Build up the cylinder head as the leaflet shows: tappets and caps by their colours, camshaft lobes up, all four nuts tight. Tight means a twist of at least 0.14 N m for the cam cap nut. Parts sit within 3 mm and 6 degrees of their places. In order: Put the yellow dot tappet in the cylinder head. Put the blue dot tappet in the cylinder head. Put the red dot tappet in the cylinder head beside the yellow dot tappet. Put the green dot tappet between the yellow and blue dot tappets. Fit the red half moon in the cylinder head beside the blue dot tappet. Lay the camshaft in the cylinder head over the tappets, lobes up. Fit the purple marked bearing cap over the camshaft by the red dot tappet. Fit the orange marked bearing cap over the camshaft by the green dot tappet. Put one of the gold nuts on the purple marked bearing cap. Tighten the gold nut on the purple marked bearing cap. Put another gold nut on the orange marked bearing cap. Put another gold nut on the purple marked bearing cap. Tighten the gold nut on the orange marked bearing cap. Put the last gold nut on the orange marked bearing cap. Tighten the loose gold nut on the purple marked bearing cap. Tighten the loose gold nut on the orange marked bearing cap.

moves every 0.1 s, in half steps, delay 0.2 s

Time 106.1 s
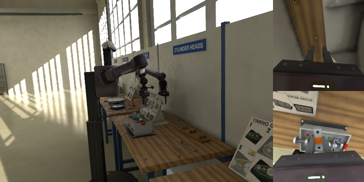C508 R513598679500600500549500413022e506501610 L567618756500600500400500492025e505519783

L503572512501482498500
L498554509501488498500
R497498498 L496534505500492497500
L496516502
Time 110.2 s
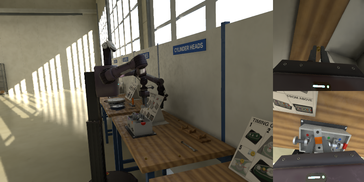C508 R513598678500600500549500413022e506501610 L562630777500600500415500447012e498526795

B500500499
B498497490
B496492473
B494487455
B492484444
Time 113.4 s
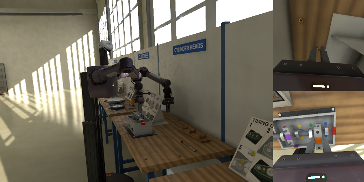C508 R502606649500600500527500404022e482506585 L573630732500600500405500469012e515526764

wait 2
R498500499
R498504499
R497506498
R497506498501498498500
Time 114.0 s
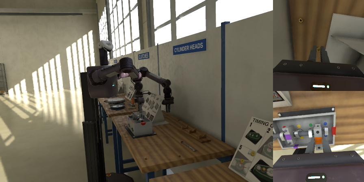C508 R502606649500600500527500404022e482506585 L573630732500600500405500469012e515526764

R498506499
R498508499
R497508500
R496510499
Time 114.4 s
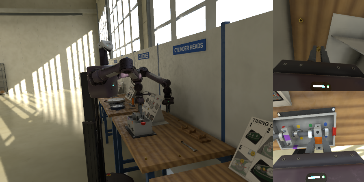C508 R502608649501600500527500404022e482507585 L573630732500600500405500469012e515526764

R497510498
R497510498
R498508499
R498508499
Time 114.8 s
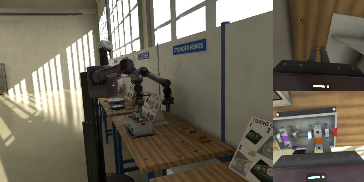C508 R502610649501600500528500404022e483509585 L573630732500600500405500469012e515526764

R497508500
R497510500
R497510498
R497510498
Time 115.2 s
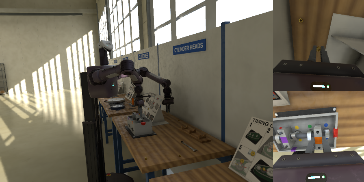C508 R502612649501600500527500404022e483510585 L573630732500600500405500469012e515526764

R497510498
R498508499
R498508499
R496510499
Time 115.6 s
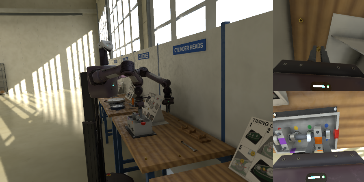C508 R502615649501600500527500404022e484511586 L573630732500600500405500469012e515526764

R497510500
R498508499
R497506498
hold
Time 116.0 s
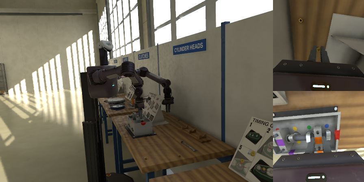C508 R502617649500600500527500404022e484513586 L573630732500600500405500469012e515526764

hold
R498502499498500499510
R498502499500500500507
hold
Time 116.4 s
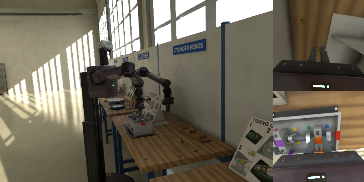C508 R502618649501600500527500404022e485513586 L573630732500600500405500469012e515526764

hold
hold
R496498499
R496486499 L497486500
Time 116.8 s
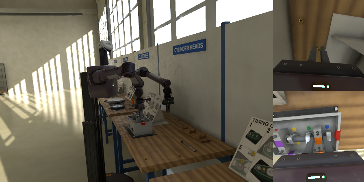C508 R502618649500600500527500404029e485513586 L573630732500600500405500469012e515526764

R497468498 L498468499
R498458483500500500497 L500446500
R498456456e470466467 L502428501
R498466429 L501418498
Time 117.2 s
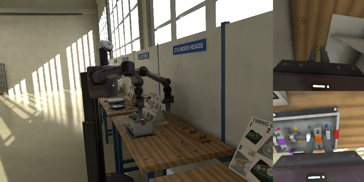C508 R502613647500600500527500404029e483510584 L573624732500600500405500469012e514523766

R500486407500502500500 L497414498
R499506397 L495412496
R501516396 L492410494e494452495
R501520398 L482408491e489440494
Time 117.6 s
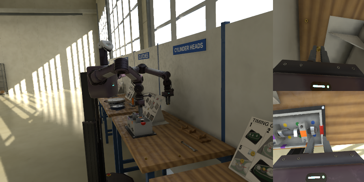C508 R503609632500600500527500404026e474506574 L573608732501600500405500469012e512517768

R501524398498502499500 L471404488e482434497
R500526400 L458412483e478436499
R498524399e447532460 L444424475e474440501
R499524397500502500500e449536464 L434442468e474454505
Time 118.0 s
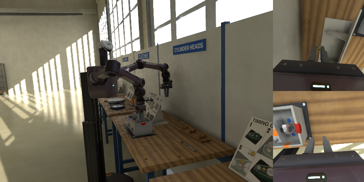C508 R504614609501600500526500403026e461509562 L569587729501600500405501469012e508505769

R501526398e453538472 L428460463e478470509
R503526400 L424478461e481474506
R500526400497502500500 L423494460e488482503
R501524401e474526488 L422516457e497498500
